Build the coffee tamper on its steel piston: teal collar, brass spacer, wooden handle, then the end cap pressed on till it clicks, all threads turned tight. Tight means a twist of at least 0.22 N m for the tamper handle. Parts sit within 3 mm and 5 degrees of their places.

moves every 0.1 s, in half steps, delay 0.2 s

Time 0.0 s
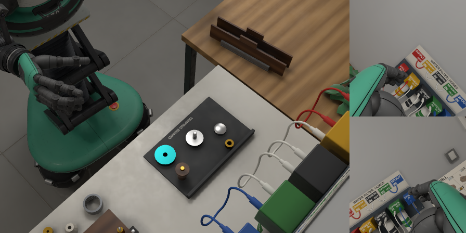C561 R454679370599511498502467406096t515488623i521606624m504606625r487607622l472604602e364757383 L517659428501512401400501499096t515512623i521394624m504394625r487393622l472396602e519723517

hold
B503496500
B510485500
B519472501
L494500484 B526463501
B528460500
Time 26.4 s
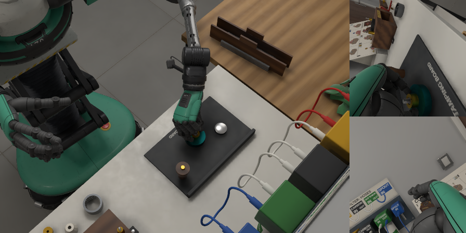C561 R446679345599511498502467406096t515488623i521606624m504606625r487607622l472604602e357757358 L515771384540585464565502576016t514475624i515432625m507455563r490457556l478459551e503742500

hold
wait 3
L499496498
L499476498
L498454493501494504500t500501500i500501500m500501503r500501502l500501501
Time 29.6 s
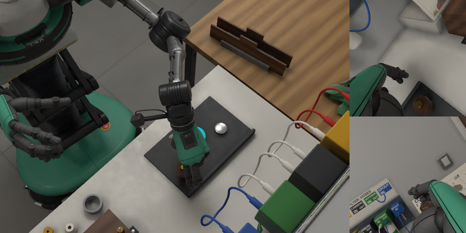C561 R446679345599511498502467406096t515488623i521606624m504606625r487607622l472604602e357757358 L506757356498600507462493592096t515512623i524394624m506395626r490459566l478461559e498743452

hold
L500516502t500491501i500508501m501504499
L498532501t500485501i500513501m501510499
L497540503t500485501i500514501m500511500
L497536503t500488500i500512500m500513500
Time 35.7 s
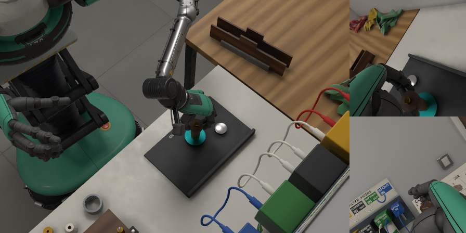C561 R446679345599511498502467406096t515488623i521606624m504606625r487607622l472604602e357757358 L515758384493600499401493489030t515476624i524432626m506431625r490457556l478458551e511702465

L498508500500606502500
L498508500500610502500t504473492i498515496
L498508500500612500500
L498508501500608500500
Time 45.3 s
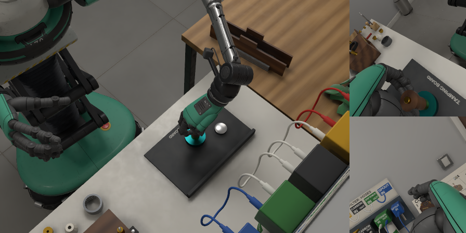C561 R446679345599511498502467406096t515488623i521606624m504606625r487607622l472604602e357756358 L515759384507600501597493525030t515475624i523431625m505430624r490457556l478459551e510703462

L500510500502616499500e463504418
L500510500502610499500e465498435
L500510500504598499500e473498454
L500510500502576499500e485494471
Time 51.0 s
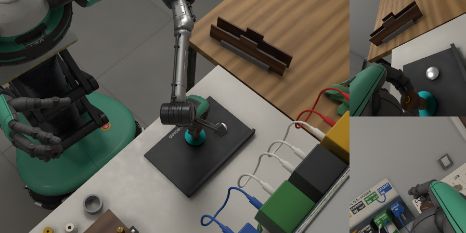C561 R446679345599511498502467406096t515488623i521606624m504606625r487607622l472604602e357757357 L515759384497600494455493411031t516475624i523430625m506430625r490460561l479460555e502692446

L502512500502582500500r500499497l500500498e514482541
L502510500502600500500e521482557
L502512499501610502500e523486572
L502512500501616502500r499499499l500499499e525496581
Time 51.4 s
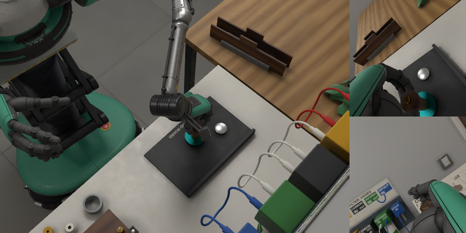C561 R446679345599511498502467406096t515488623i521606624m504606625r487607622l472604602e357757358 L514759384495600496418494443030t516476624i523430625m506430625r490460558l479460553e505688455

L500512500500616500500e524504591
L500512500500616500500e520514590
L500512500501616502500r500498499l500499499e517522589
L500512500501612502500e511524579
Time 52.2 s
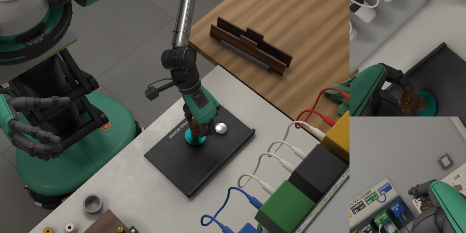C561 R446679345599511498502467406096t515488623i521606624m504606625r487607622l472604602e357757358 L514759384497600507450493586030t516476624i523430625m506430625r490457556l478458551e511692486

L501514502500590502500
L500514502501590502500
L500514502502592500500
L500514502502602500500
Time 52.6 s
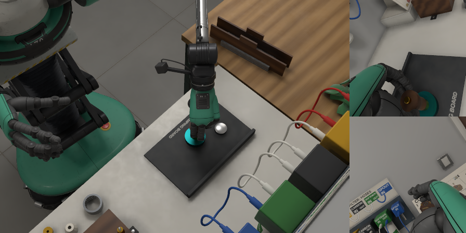C561 R446679345599511498502467406096t515488623i521606624m504606625r487607622l472604602e357757358 L514759384502600507514493599030t516476624i523430625m506431625r490457556l478458551e512698486

L500514502501612502500
L500514502501616502500t500471490m500513496e495518406
L500514502502618500500e486512400
L500512502502618500500e477512395
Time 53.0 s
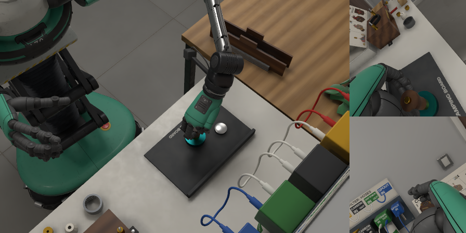C561 R446679345599511498502467406096t515488623i521606624m504606625r487607622l472604602e357757358 L515759384506600504579493562030t516476624i523430625m506431625r490457556l478458551e512702472

L500512502504616501500e469510395
L500512502504616499500e463504402
L500512502502614499500e465504419
L500512500502608500500e468502440
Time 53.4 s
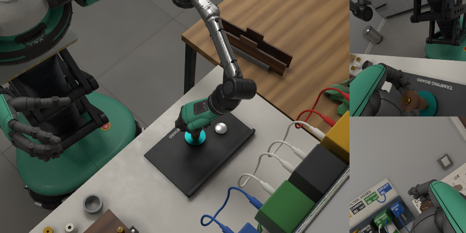C561 R446679345599511498502467406096t515488623i521606624m504606625r487607622l472604602e357757358 L515759384507600498598493481030t515476624i523431625m506430625r490457556l478458551e506703451

L500512500504596501500e474498456
L500510500502576499500e486496476
L500510500502552499500e492498492
L500510500502526500500e495500497
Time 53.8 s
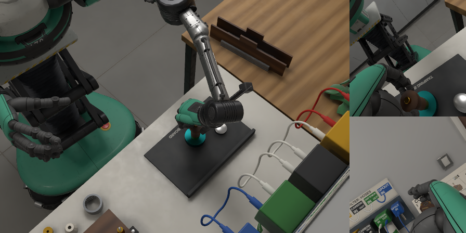C561 R446679345599511498502467406096t515488623i521606624m504606625r487607622l472604602e357757358 L515759384504600494559493420030t515476624i523431625m506431625r490457556l478458551e501702442

L500510500502510500500
hold
hold
L498508501t501480495i499509498m500509498
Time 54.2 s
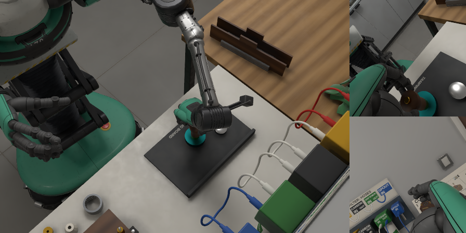C561 R446679345599511498502467406096t515488623i521606624m504606625r487607622l472604602e357757358 L515759384503600494544493410030t515476624i523431625m506431625r490457556l478458551e501702441

L498504501t500495499i500502499m500502499
L500502500500500500500t500501500i500499500m500499500
L500500500500496500500t500501500i500498500m500498500
L498498500500480500500t500501500i500498500m500498500
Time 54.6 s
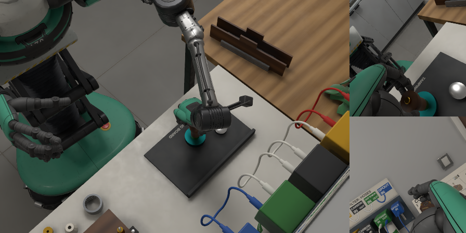C561 R446679345599511498502467406096t515488623i521606624m504606625r487607622l472604602e357757358 L515759384503600494544493410033t515478624i524430625m506430625r490457556l478458551e501702442

L498498500500460500500t500501500i500498500m500498500
L500498500498434500500t500506500i500494500m500495500r500501502l500501501
L500500500498412500500t500505500i500495500r500503503l501503503e520506536
L500500502500396500500r500502506l500501504
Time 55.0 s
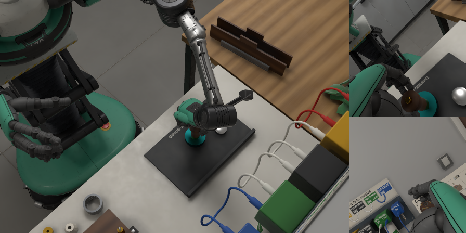C561 R446679345599511498502467406096t515488623i521606624m504606625r487607622l472604602e357757358 L514759384505600495568493427039t515481624i524426625m506426625r490457556l478458551e502703443

L500500500500388500500r500501504l500501503e534500570
L502500500498386500500m500499500l500499504
L502498500498386500500r500500502l501501504e532494601
L500498500498384501500r500500502l501501504
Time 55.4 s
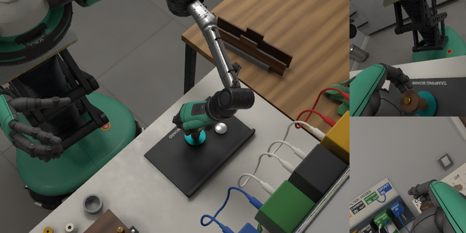C561 R446679345599511498502467406096t515488623i521606624m504606625r487607622l472604602e357757358 L515759384508600501600492498046t515484624i524423625m506423625r490460562l478460556e509704457

L500498500496384501500r500500502e517486603
L500498500496384499500r500500502
L500498502496386499500r500500502
L498500501498396500500e498478565
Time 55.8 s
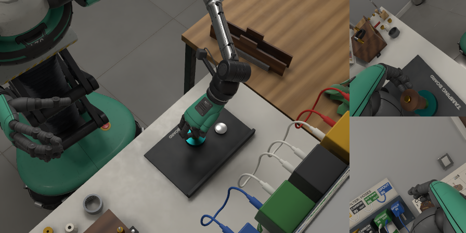C561 R446678345599511498502467406096t515488623i521606624m504606625r487607622l472604602e357756358 L515759384505600507566492575046t515484624i524423625m506423625r490460564l479461559e513701478

L499498498498406500500r500500501
L499498498498412500500
L500498500496412499500
L498498501498412500500e500492500
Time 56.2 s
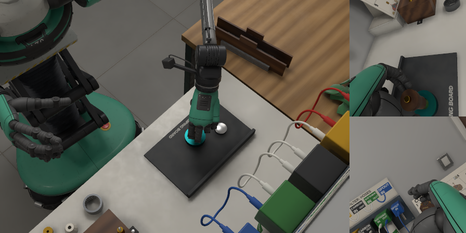C561 R446679345599511498502467406096t515488623i521606624m504606625r487607622l472604602e357757357 L515759384500600508500492600046t515484624i524423625m506423625r490460566l479461560e512696488

L500498500500406500500
L500500498500400498500
L500498498500394498500
L498500500500388498500
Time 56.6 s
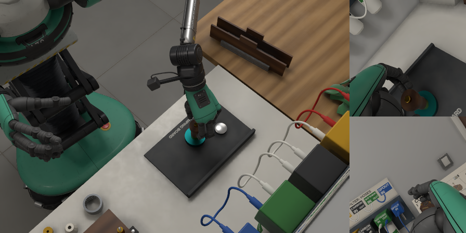C561 R446679345599511498502467406096t515488623i521606624m504606625r487607622l472604602e358757357 L515759384495600505436493576047t515484624i524423625m506423625r490460566l479461560e512694485

L500500502500386498500e490482411
L500500502502384499500
L500500502502384500500
L498500501502384500500e476504409
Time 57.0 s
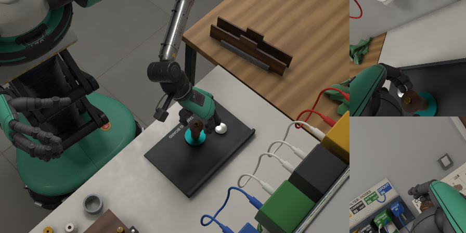C561 R446678345599511498502467406096t515488623i521606624m504606625r487607622l472604602e358757357 L515759384493600499400493503047t515484624i524423625m506423625r490460566l479461560e510691468

L498500501502390500500
L496500501502396500500e475512430
L496500501504414501500e475504444
L498498500502436500500e478494457
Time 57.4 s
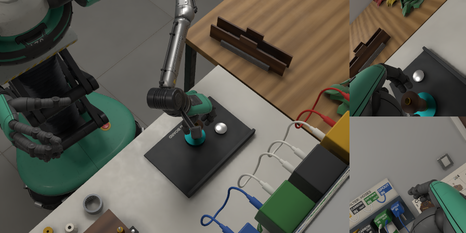C561 R446679345599511498502467406096t515488623i521606624m504606625r487607622l472604602e357757358 L515759384495600494430492429047t515484624i524423625m506423625r490460566l479461560e505693452

L498498500500462500500
L500498502500484500500
L500500502
hold
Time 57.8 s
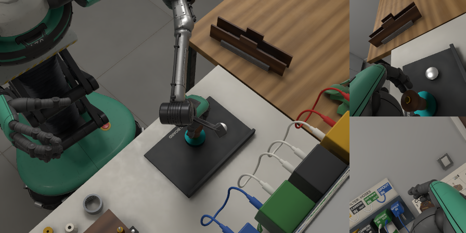C561 R446679345599511498502467406096t515488623i521606624m504606625r487607622l472604602e357757358 L514759384497600494456493410047t515484624i524423625m506423625r490460566l479461560e502692446

hold
Lt500494500i500506500m500505500
Lt500488500i500511500m500511500
Lt500492500i500507500m500508500
Lt501493499m500502500r500500499l500500499
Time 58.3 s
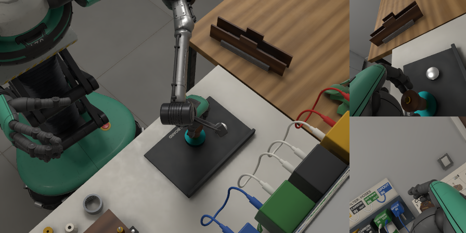C561 R446679345599511498502467406096t515488623i521606624m504606625r487607622l472604602e357757358 L515759384497600494456493410035t515479624i524429625m506428625r490460566l479461560e502692446

Lt502482495i499507498m500506497r500500497l500500498
Lt503472490i498513496m499512495l501500497
L500502500t503473491r500500497
L500506502t503471491i498516496m500515495r500500497l501499497
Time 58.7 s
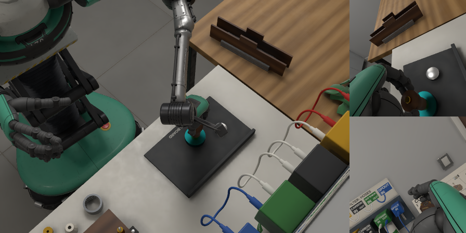C561 R446679345599511498502467406096t515488623i521606624m504606625r487607622l472604602e357757358 L514759384497600494456493410030t515475624i524430625m506430625r490460563l479461558e502692446

L500508502500512500500m500515495r500500497
L500510502500532500500t502471490r500500497l500500498e504490509
L502512500500558500500r500499497l500500498e509484523
L502512500501580502500e514480541
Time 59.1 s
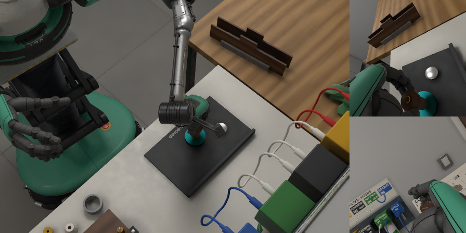C561 R446679345599511498502467406096t515488623i521606624m504606625r487607622l472604602e357757358 L514759384497600494447493416030t516475624i524431625m506431624r490460560l479460555e502691447

L502512500501598502500
L502512500502610500500r499499498l500499498
L500512500500616500500e524492583
L500512500502616500500e523500588
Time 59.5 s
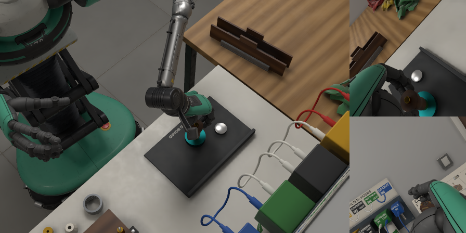C561 R446679345599511498502467406096t515488623i521606624m504606625r487607622l472604602e357757358 L515759384494600498405493468030t515475624i524431625m506431624r490459558l479460553e506687459

L500512500502616500500m500513496r500498499l500499499e520512590
L500512500501616502500e517524587
L500514500500612502500e512528582
L500514500500606502500e507528568
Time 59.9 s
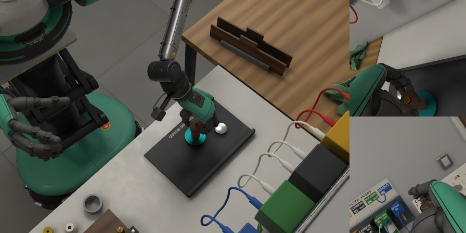C561 R446679345599511498502467406096t515488623i521606624m504606625r487607622l472604602e357757358 L514759384494600504414493551030t514475624i524431625m506430624r490457556l478459551e510689477

L500514502500602500500e504526549
L500514500500596500500e503524530
L500514500500592502500
L500514502501590502500
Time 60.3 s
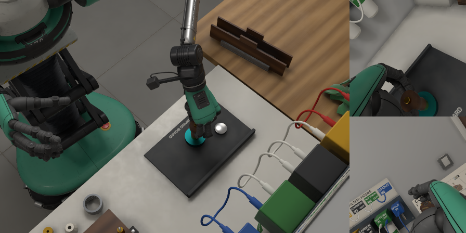C561 R446679345599511498502467406096t515488623i521606624m504606625r487607622l472604602e357757358 L514759384499600507472493596030t514476624i524431625m506431624r490457556l478459551e512693487

L500514502501592502500
L500514502502596500500
L500514502502604500500
L500514502501612502500
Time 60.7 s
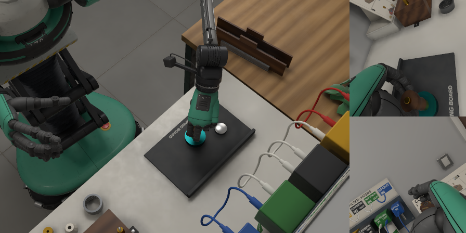C561 R446679345599511498502467406096t515488623i521606624m504606625r487607622l472604602e357757358 L514759384504600507538492592030t514476624i524431625m506431624r490457556l478459551e513699484

L500514502501616502500e494520410
L500514502501618502500e484510399
L500514502502618500500e477510395
L500512502502616500500e470512398
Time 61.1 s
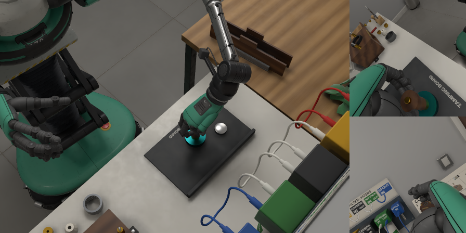C561 R446678345599511498502467406096t515488623i521606624m504606625r487607622l472604602e357757358 L515759384507600501594493533030t514476624i524431625m506431624r490457556l478459551e511703466

L500512502504616499500e465508404
L500512502504614499500e463502418
L500512502504608499500e466500438
L500512500502596500500e475496459
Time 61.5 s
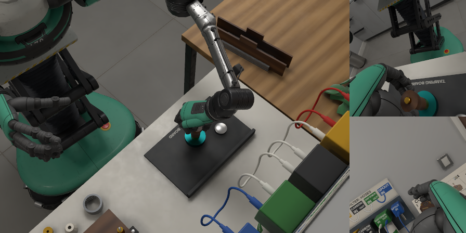C561 R446679345599511498502467406096t515488623i521606624m504606625r487607622l472604602e357757358 L515759384506600496587492451030t515476624i524432625m506431624r490457556l478459551e505703448

L500512502502576500500
L500510502502552499500
L500510500502526499500
hold
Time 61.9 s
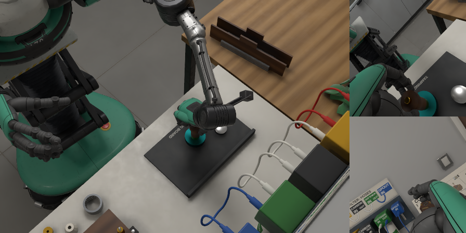C561 R446679345599511498502467406096t515488623i521606624m504606625r487607622l472604602e357757358 L515760384503600493548492412030t515476624i524432625m506431624r490457556l478459551e501702442

L498510500502502500500
hold
hold
L500508502t502480495i498510498m500508498
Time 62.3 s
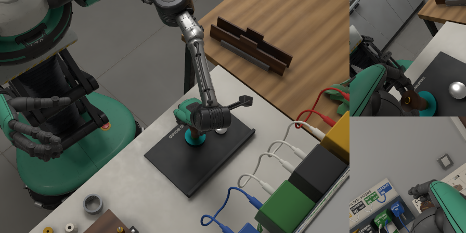C561 R446679345599511498502467406096t515488623i521606624m504606625r487607622l472604602e357757358 L515760384503600494544493411030t515476624i524431625m506431625r490457556l478459551e501702441

L500506502t500495499i500502499m500502499
L500502500t500501500i500499500m500499500
L500500500500496500500t500501500i500498500m500499500
L498500500500480500500t500501500i500498500m500498500
L498498500500458500500t500502500i500498500m500498500
L500498500500434500500t500506500i500494500m500493500r500501502l500501501e509506515
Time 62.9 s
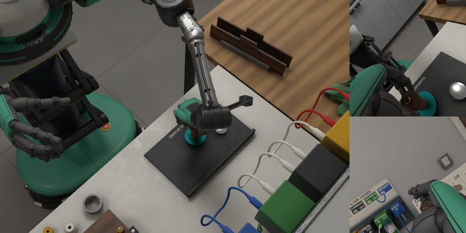C561 R446679345599511498502467406096t515488623i521606624m504606625r487607622l472604602e357757358 L514759384504600494550493414035t515479624i524429625m506429625r490457556l478459551e501702442

L500500502498412500500m500495500r500503504l501502505
L500500502498398500500t500503500i499496500r500501505l500501504e530504553
L500500500500390500500r500501503
L502500500498386501500m500499501r500500502l501501504e535496587
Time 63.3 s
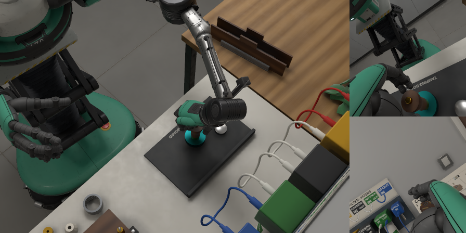C561 R446679345599511498502467406096t515488623i521606624m504606625r487607622l472604602e357757358 L514759384507600497590492458046t515484624i524423625m506424625r490459560l478460555e505704448

L500500500498384501500r500500502l501501504
L500498500498384500500r500500502
L500498500498384500500r500500502l500500502e519492604
L502500500496384499500r500500502
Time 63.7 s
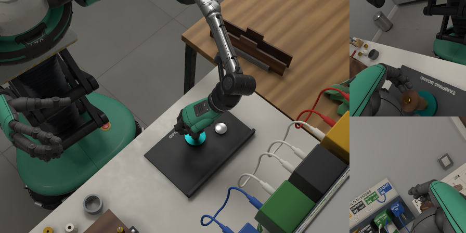C561 R446679345599511498502467406096t515488623i521606624m504606625r487607622l472604602e357757358 L515759384507600504591492540046t515484624i523423625m506423626r490459563l479461558e512703467

L500500500496386499500r500500502e501476585
L498496500496396501500
L498496501496406501500r500501501
L498500501498412500500r500501501
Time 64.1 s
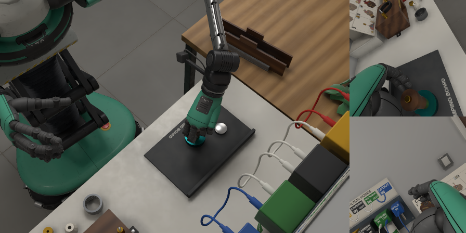C561 R446678345599511498502467406096t515488623i521606624m504606625r487607622l472604602e357756358 L515759384502600508532492594046t515484624i523423625m506423626r490459565l478461560e513699485

L500500498499414498500
L500500498500412498500e500490498
Re500500498 L498498500500406500500
Re498498501 L500498500500400500500e501492463
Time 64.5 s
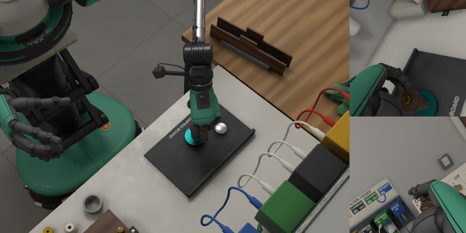C561 R446679345599511498502467406096t515488623i521606624m504606625r487607622l472604602e357757357 L515759384498600507468492594046t515484624i523423625m506423626r490460566l479461560e512695488

L500496500500394498500
L498502501500388498500e495484422
L500498500501386496500
L500498500502384499500e483486405
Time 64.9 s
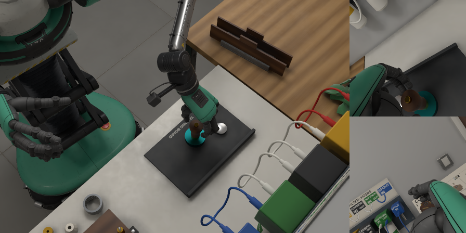C561 R446679345599511498502467406096t515488623i521606624m504606625r487607622l472604602e357757358 L514759384493600502411492544046t515484624i523423625m506423626r490460566l479461560e511693477

L498500500502384499500
L498498501502384499500e476504409
L498500501502390500500
L498500501502398500500e474508431
